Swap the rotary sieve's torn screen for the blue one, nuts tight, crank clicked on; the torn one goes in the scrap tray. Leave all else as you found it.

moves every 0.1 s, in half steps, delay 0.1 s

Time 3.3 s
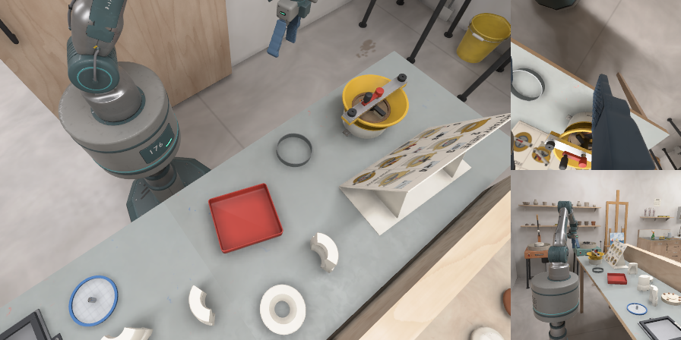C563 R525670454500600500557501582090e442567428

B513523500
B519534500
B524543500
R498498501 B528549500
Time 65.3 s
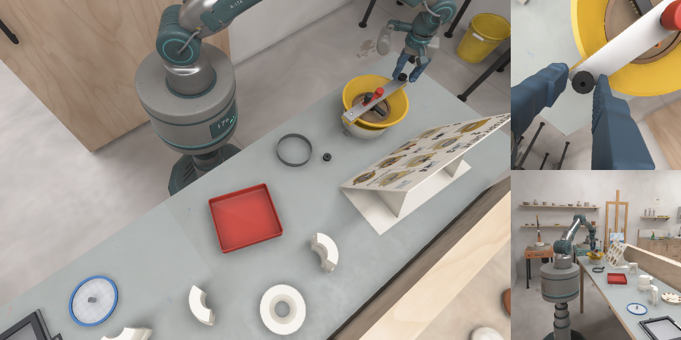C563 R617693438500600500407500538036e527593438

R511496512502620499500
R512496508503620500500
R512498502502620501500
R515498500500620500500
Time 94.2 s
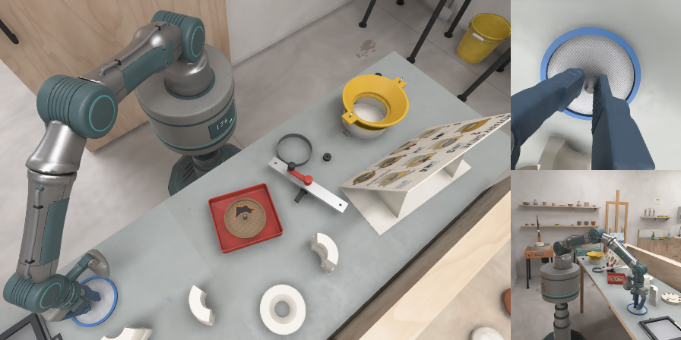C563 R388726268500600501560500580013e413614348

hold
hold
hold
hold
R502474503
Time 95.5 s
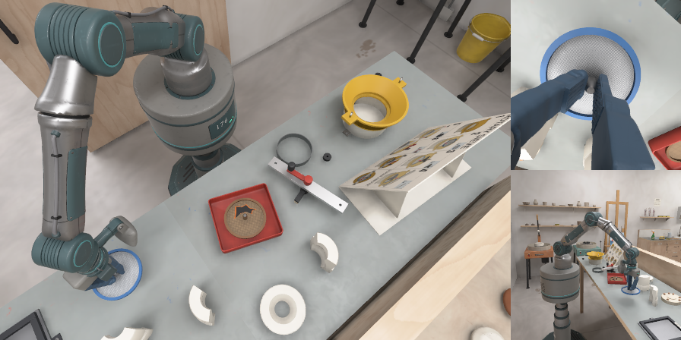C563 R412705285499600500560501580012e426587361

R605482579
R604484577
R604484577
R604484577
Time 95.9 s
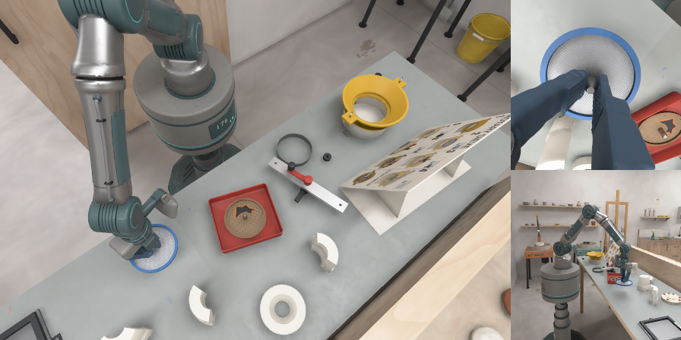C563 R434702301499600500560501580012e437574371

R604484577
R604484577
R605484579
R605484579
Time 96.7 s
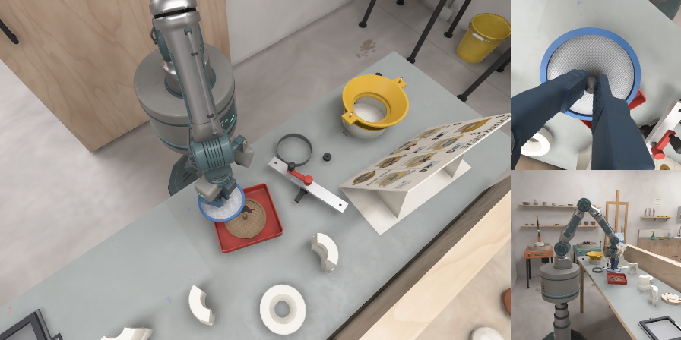C563 R478696334499600500560501580012e457561392

R607482577
R606484577
R605484576
R604484577
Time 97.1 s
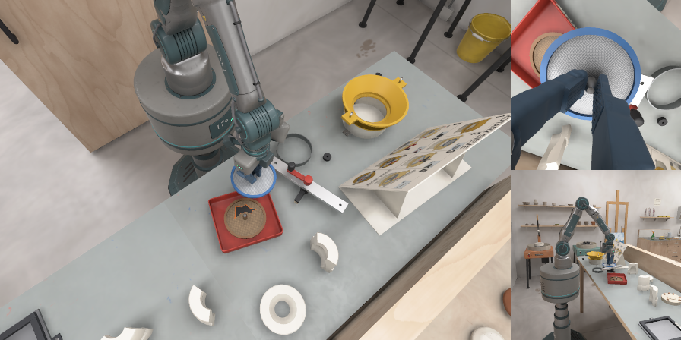C563 R501693350499600499560501580012e465558402

R607484577
R607484577
R607484577
R607482577
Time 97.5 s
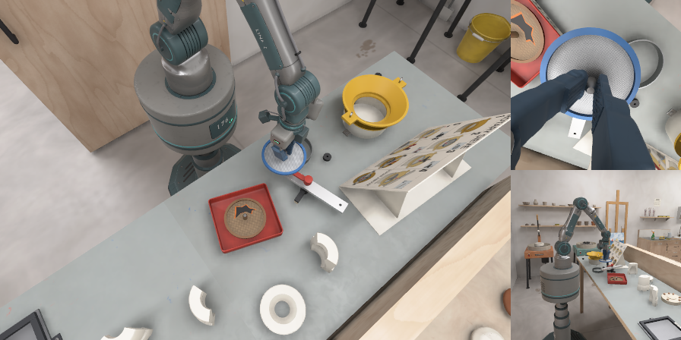C563 R523690366498600499560501580012e472557410

R605482576
R605484576
R605484576
R607484577
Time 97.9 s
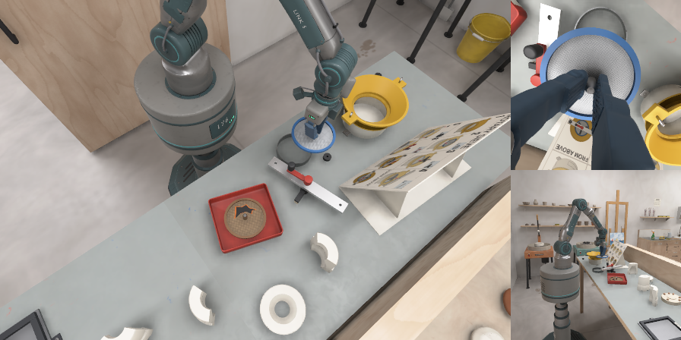C563 R545687382499600499560501580012e481559416

R606484577
R605484576
R605484576
R605488576
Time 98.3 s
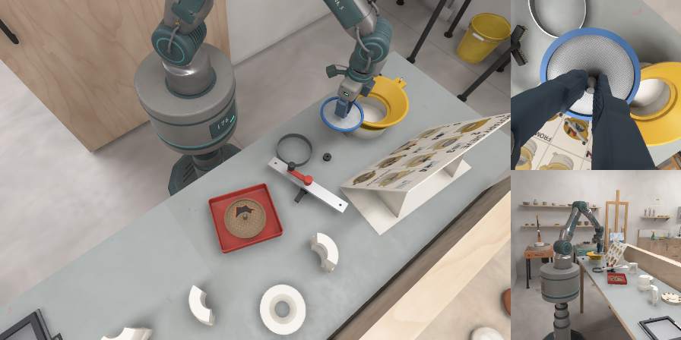C563 R567684398499600499560501580012e492563421

R604496574
R600514572
R594532567
R572556551
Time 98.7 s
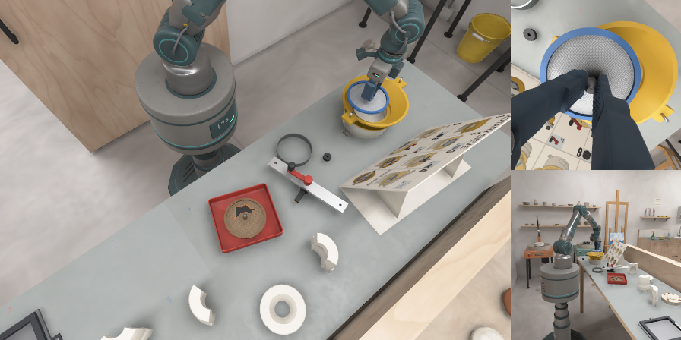C563 R589686414498600499560501580012e506571427

R548570534
R525562516
R509542506
R498522501
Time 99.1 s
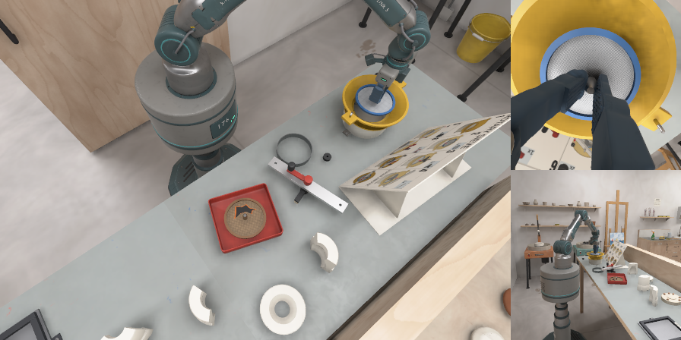C563 R598699420499600500560501580012e518582429

R497512500
hold
hold
hold
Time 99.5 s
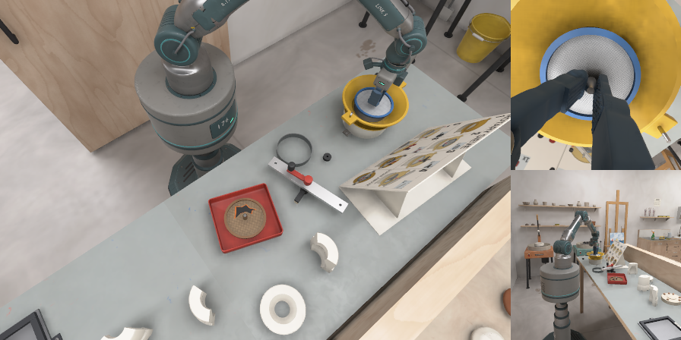C563 R598702421499600500560500580012e519584429

hold
hold
hold
R495496496
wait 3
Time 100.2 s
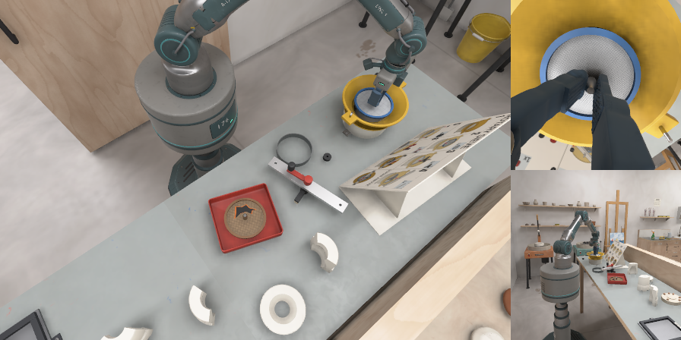C563 R598702420499600500560500580012e519584429

R497512500
R497528500
R496530498
R494520499
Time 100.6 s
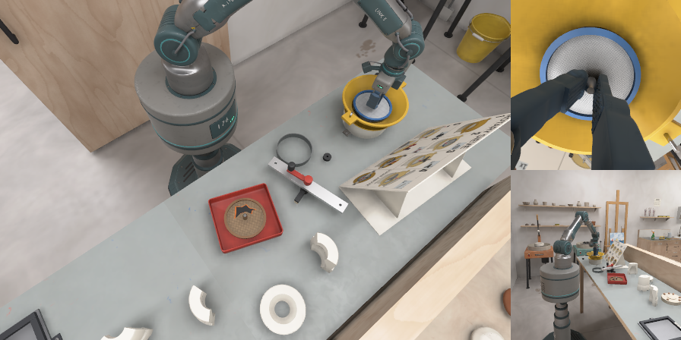C563 R598706420499600500560501580012e520585429

R496510501
R496506501
R497502500
hold
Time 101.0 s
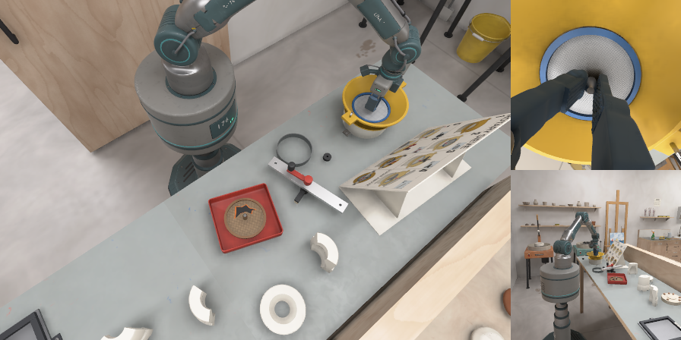C563 R598708420500600500560500580012e521586429

hold
R497498500498500501516
R497496500
hold
hold
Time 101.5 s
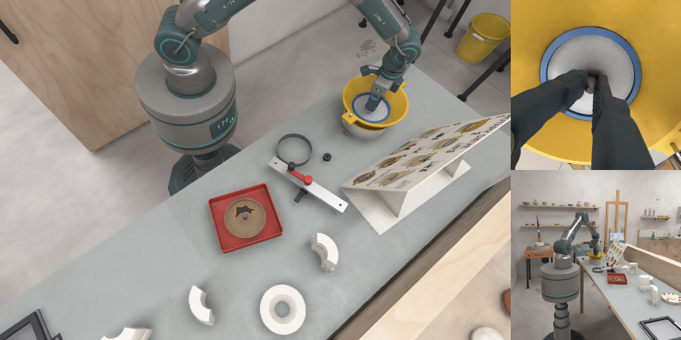C563 R598708420500600500560500580018e522587428

hold
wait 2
R498470501
R498442501
R488416491
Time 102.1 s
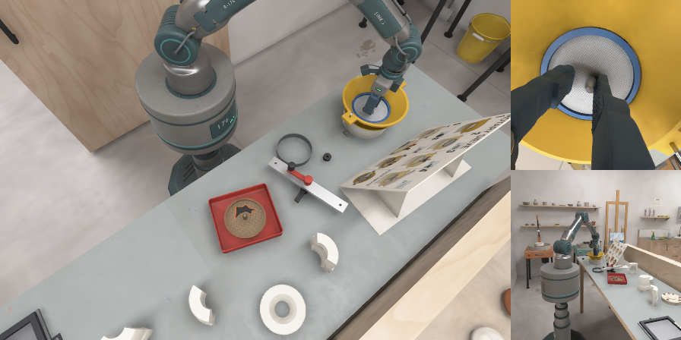C563 R598707420499600500560501580028e521586429

R473408475502500499520
R453420448
R433446425
R420474410
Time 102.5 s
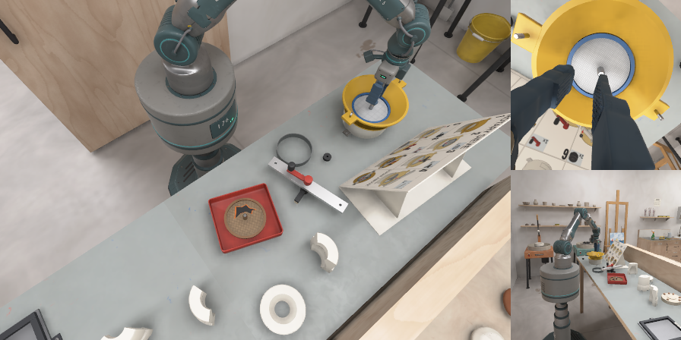C563 R593689415500600500560500580034e511576427

R415496404
R414510402498500501500
R414516402
R414518402
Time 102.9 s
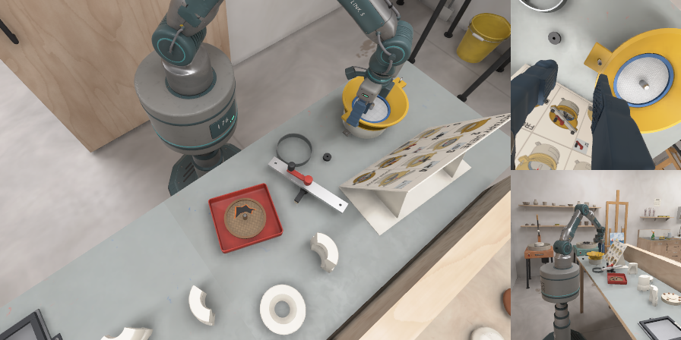C563 R576687395501600501560499580048e500569419

R412518401
R414520402
R415518404
R420516410
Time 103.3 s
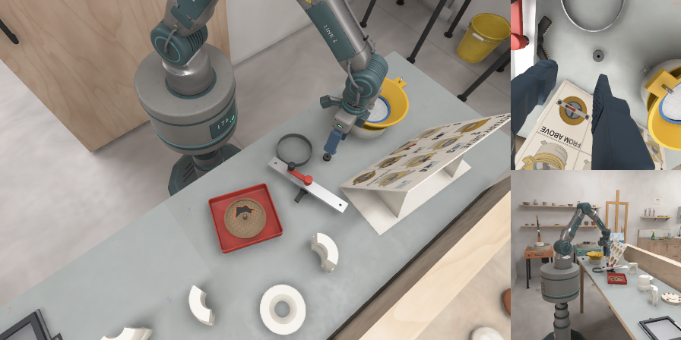C563 R558692374500600501560499580048e493567410

R427516420
R447512440
R467506463
R481502482
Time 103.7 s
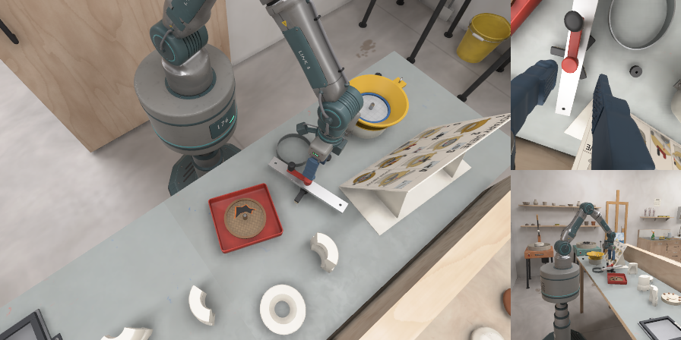C563 R544695357501600501560499580048e488567401

R490500490
hold
R498498501
hold
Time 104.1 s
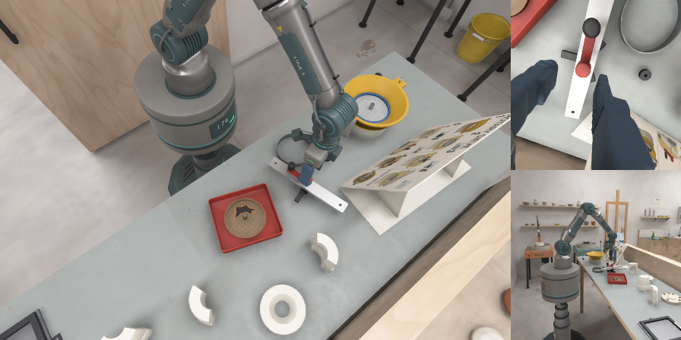C563 R541696354500600500560500580048e487567400

hold
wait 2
R500498503
R501498504
hold
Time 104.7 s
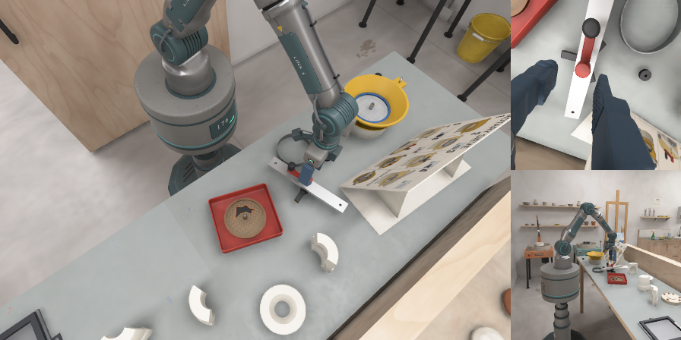C563 R541696354500600500560500580048e487567400

hold
R498498501
hold
R498512501
R498536501
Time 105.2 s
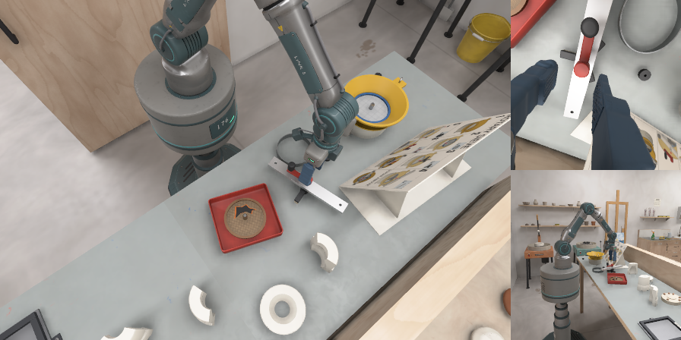C563 R542696354500600500560500580048e487567400

R497564500
R497582500
R496578498
R496556498
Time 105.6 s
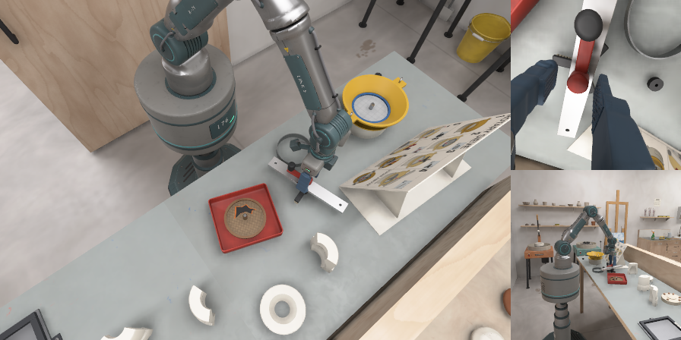C563 R541711354499600501560500580048e493573395

R496532498
R496516501
R498506501
R498500501
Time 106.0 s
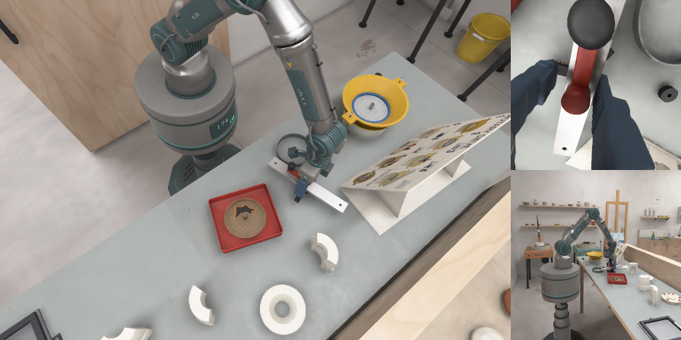C563 R541718353500600500560500580048e496577391

R498498501500498500500
R498496501500498500460
R498498501500500500460
R498498501500500500460
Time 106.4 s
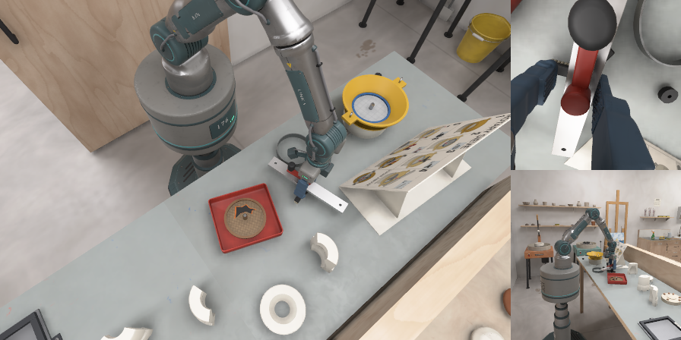C563 R541718353500600500559500581048e496578391

R498498501500500500460
R498498501500500500490
R498498501500500500490
R498498501500500500490
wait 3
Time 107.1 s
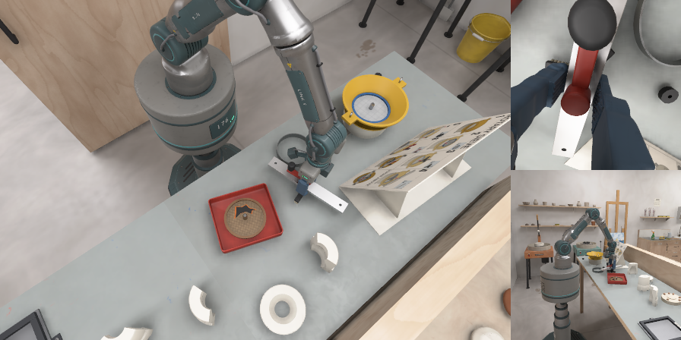C563 R541718353500600500559500581035e496578391

hold
R500474503500498500500
R500446503500494500500
R504412509499484498500
R511390519499472498500
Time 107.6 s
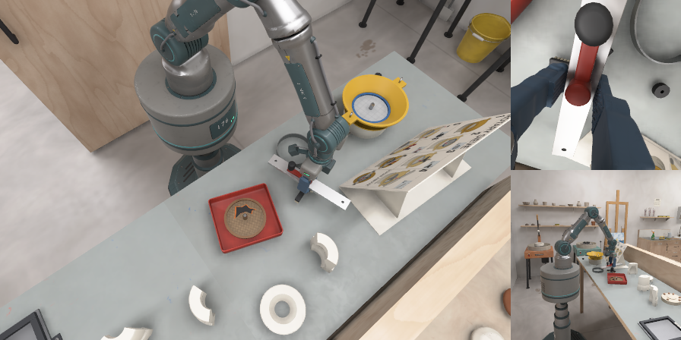C563 R541711354500600501556500583035e494575393

R525384534498464501500
R538392550499462503500
R551408564500460500500
R559422578500460500500
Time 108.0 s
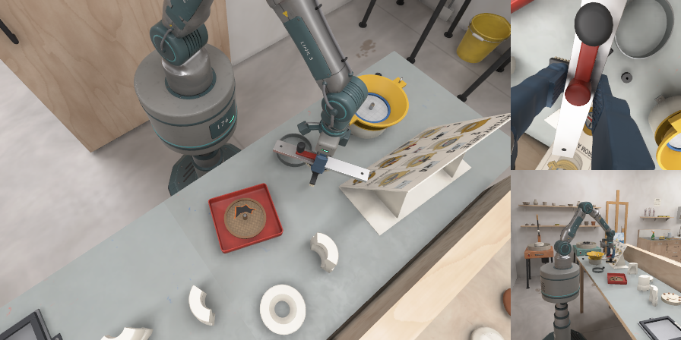C563 R547689362500600500533500594035e487565404

R565436587500462500500
R569448591500462500500
R572460592502462500500
R573466596502462500500
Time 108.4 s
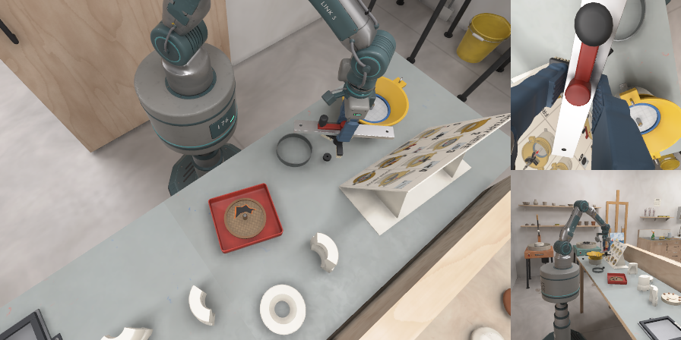C563 R561677380499600499504501600035e487562415

R574472597500462498500
R573476598500460498500
R573482596502460498500
R573490594502462500500
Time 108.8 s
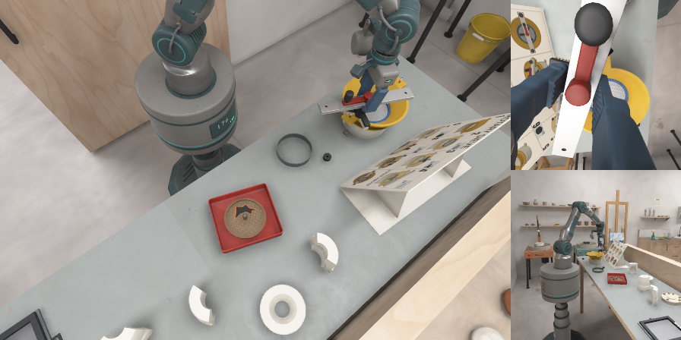C563 R577672401499600499475500597035e494564423

R570510591501464498500
R564530583501464498500
R545552561501468498500
R528564537501472498500
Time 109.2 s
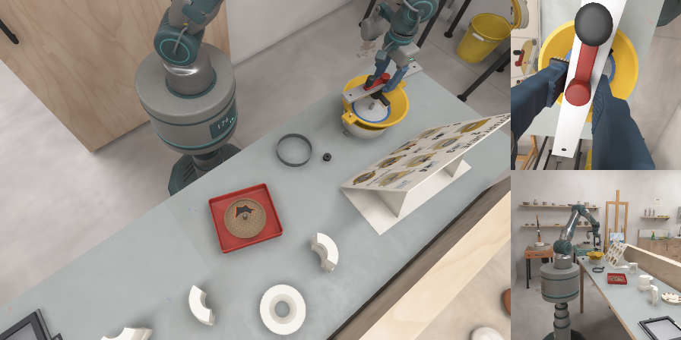C563 R592676419499600500450500587035e504570429

R511554516501480498500
R502536504499490497500
R497518500500496497500
R496508499
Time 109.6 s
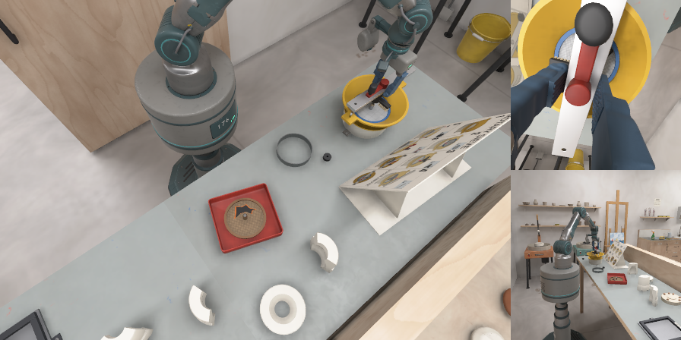C563 R595687423500600500440500580035e511575431

hold
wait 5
R497494498
hold
hold
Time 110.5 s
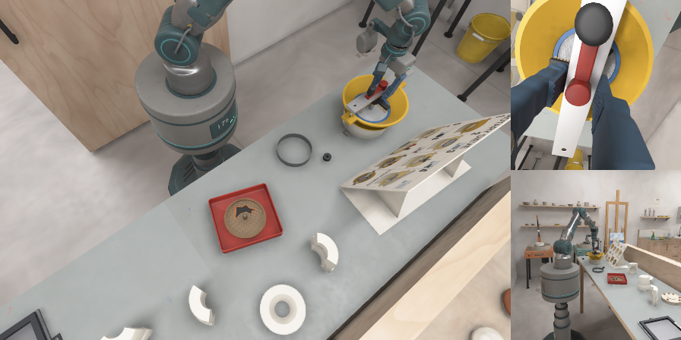C563 R594688422500600500439500579035e512576431

R496494499
hold
R496496499
R496510499
R496524499
R497526500
